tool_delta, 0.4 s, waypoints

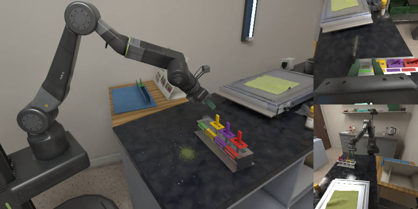R 194 394 748, 60 75 26, 38 2 -92, 36. Base. Camera 1366, -4 45 89, 100 8 0

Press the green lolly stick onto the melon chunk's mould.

R479353489513524504500 B500500500
